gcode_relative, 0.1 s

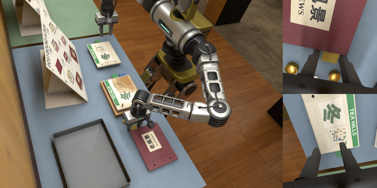R 307 -239 141, 0 0 -100, 100 -6 0, 40. L 393 288 13, 0 0 -100, 100 -6 0, 40. Base. Camera 759 708 906, -42 -49 -76, -86 49 16

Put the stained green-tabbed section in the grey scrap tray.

T2 G91 G1 X-0.1 Y0.0 Z11.0
